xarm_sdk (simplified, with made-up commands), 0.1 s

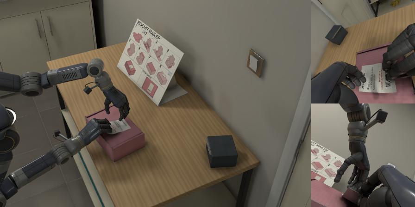R 508 -166 938, 87 5 -49, 50 -9 86, 0, tips 16 41 124, 21 52 126, 5 52 123, -12 46 121, -28 49 110. L 576 -136 942, -5 13 -99, -37 92 14, 50, tips 15 -14 124, 21 -80 125, 4 -79 126, -13 -80 121, -28 -82 109. Base. Camera -114 -1211 2092, 50 57 -65, 75 -66 0
right.set_servo_cartesian([507.8, -166.4, 938.3, 119.8, -5.9, 90.1])
right.set_gripper_position(0)
right.move_thumb(15.7, 41.1, 123.6)
right.move_index(20.9, 51.7, 125.8)
right.move_middle(5.1, 51.6, 122.8)
right.move_ring(-12.0, 45.6, 120.7)
right.move_little(-28.0, 49.0, 109.5)
left.set_servo_cartesian([576.4, -136.1, 942.4, 172.1, -0.1, -157.9])
left.set_gripper_position(445)
left.move_thumb(15.1, -14.2, 124.5)
left.move_index(21.1, -79.7, 125.4)
left.move_middle(3.8, -79.4, 125.5)
left.move_ring(-12.5, -79.8, 121.4)
left.move_little(-27.7, -81.6, 109.3)
base.move(0.0, 0.0, 0.0)

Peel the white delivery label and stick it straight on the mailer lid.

right.set_servo_cartesian([507.8, -166.2, 938.8, 119.7, -5.9, 90.1])
right.move_thumb(17.5, 53.2, 119.5)
right.move_index(20.1, 42.1, 121.9)
right.move_middle(5.1, 46.0, 119.5)
right.move_ring(-12.0, 45.4, 120.6)
right.move_little(-27.9, 48.9, 109.5)
left.set_servo_cartesian([575.1, -146.9, 926.8, 172.3, 0.0, -157.8])
left.move_thumb(15.1, -15.0, 124.6)
left.move_index(20.6, -79.5, 125.4)
left.move_middle(3.8, -79.2, 125.5)
left.move_ring(-12.6, -80.2, 121.4)
left.move_little(-27.9, -81.5, 109.0)
